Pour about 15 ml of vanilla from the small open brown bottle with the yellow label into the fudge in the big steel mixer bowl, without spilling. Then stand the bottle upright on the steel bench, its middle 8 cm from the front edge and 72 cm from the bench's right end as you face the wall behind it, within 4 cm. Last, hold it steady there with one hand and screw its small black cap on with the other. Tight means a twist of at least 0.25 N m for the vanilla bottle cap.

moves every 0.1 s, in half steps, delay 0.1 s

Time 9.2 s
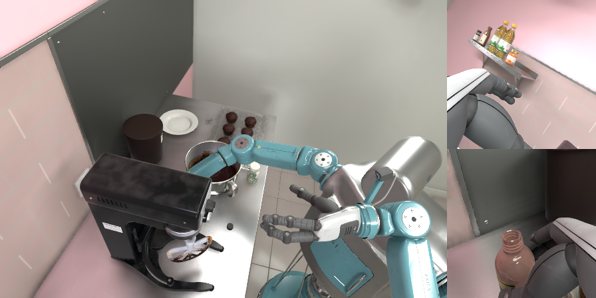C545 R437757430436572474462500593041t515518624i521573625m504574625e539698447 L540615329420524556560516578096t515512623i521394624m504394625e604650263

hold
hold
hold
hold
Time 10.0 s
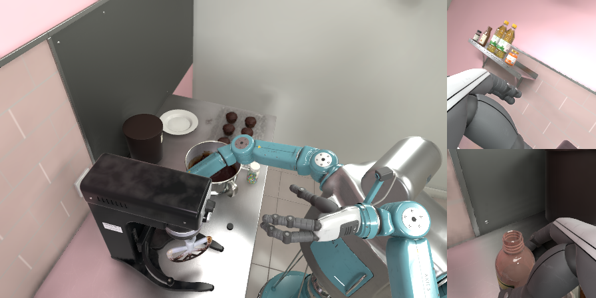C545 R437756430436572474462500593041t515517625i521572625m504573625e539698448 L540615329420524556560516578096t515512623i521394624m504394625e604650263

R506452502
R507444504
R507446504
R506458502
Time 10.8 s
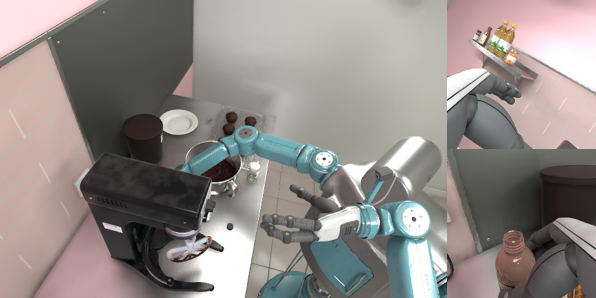C545 R439742431436572474462500593041t515517625i521572625m504573625e541692454 L540615329420524556560516578096t515512623i521394624m504394625e604650263

hold
R503498500
R509494502499502502500
R520490507
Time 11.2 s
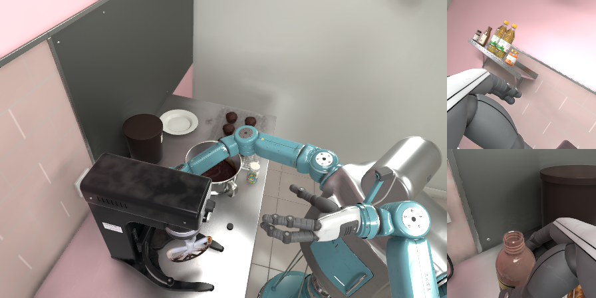C545 R439742431436572474462500593041t515517625i521572625m504573625e542692454 L540615329420524556560516578096t515512623i521394624m504394625e604650263

R541482514500506500500
R558476519500508500500
R565474523500508500500
R564474521500508500500
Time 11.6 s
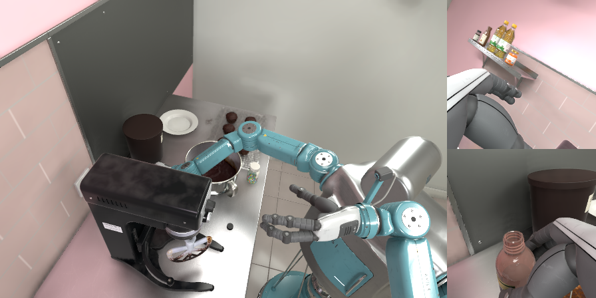C545 R448738434434572477466500594041t515517625i521572625m504573625e548689463 L540615329420524556560516578096t515512623i521394624m504394625e604650263

R548480515500506500500
R530486511500504500500
hold
R504498501
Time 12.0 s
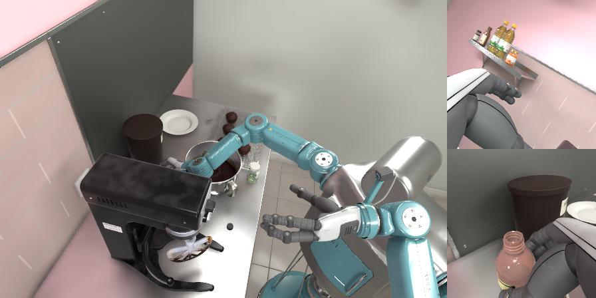C545 R457734437433571479470500595041t515517625i521572625m504573625e552687468 L540615329420524556560516578096t515512623i521394624m504394625e604650263

hold
hold
R502496501 L503496500e492506506
R502486501e500490500 L503486500e484508512
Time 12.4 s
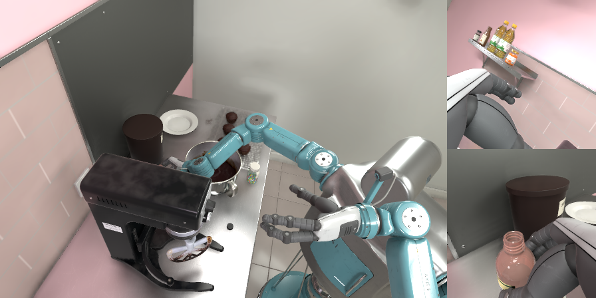C545 R457734437433572479470500595041t515517625i521572625m504573625e552687468 L541615329420524556560516578096t515512623i521394624m504394625e604650263

R500472500e503484500 L502474501e481502518
R500458500e504480498 L502462501e480494523
R502450501e506474500 L504452501e483486525
R502450501e504472498 L502452501e487480523
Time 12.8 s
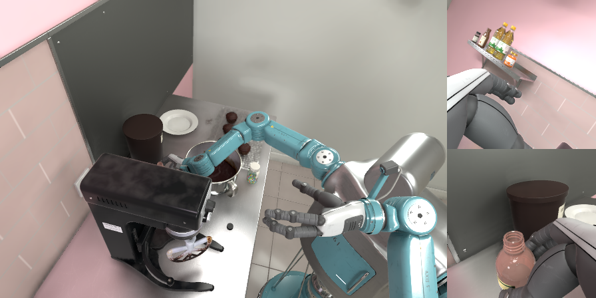C545 R457728438433571479470500595041t515517625i521572625m504573625e553682468 L541609329421524556560516578096t515512623i521394624m504394625e600649268

R501454498e504472498 L500454500e490478520
R501456498e503472497 L498456499e493476517
R500460500e503472497 L500460500e495476514
R500464500e503472497 L500464500e496478510
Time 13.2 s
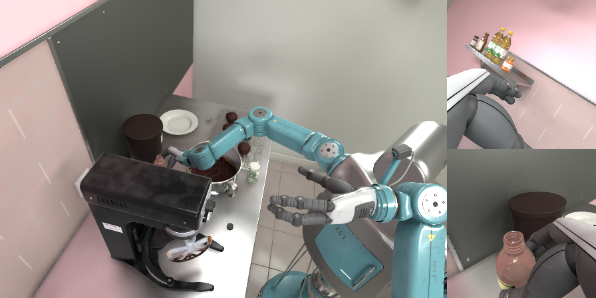C545 R457718438433572479470500595041t515517625i521572625m504573625e554676467 L541599329421524556560516578096t515512623i521394624m504394625e598644272

R500460500e503472497 L500462500e497476513
R500460500e503474497 L500462500e495476514
R501462498e503474497 L501464498e497478513
R501462498e503474497 L500464500e495478514
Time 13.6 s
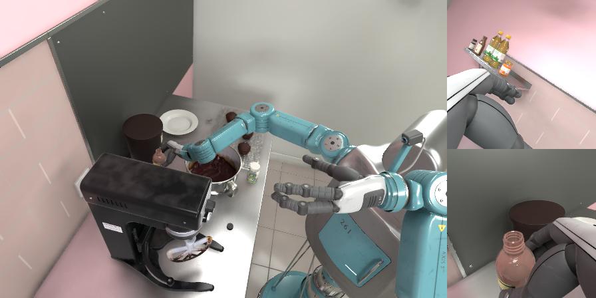C545 R457710438433572479470500595041t515517625i521572625m504573625e555671467 L541591329421524556560516578096t515512623i521394624m504394625e598639275

R500462500e504474495 L498464499e497476513
R500460500e504474495 L498460499e494474516
R500458500e504474495 L500456500e493474520
R500458500e504476495 L500460500e493476520
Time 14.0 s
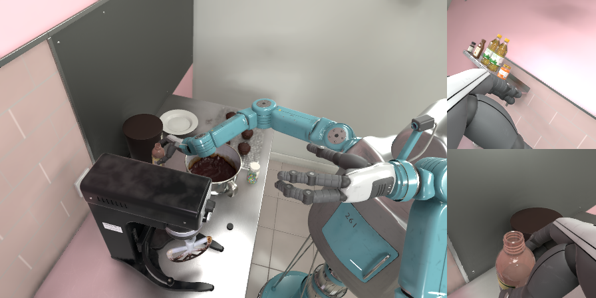C545 R457702437433572479470500595041t515517625i521572625m504573625e555665466 L541583329421524556560516578096t515512623i521394624m504394625e596633278

R500462500e504480493 L500464500e491480522
R500470500e505484491 L498470499e491486522
R500482500e505498491 L498482499e489498525
Re504510493 Le490508520
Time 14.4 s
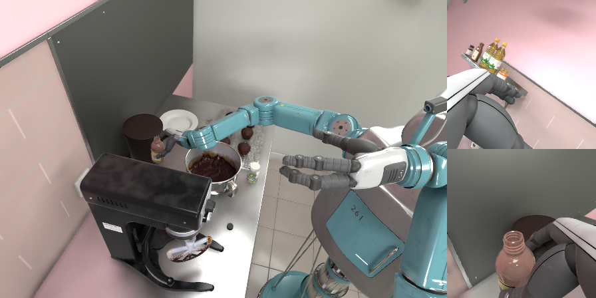C545 R457695438433572479470500595041t515517625i521572625m504573625e556662464 L541575329421524556560516578096t515512623i521394624m504394625e595630283

hold
hold
hold
hold
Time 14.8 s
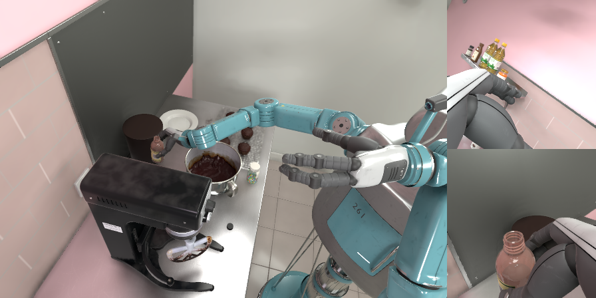C545 R457695437433572479470500595041t515517625i521572625m504573625e557664464 L540575329421524556560516578096t515512623i521394624m504394625e594631284

R510498504498502499500
R522504506497504497500
R540510512492506493500
R559518517489508491500
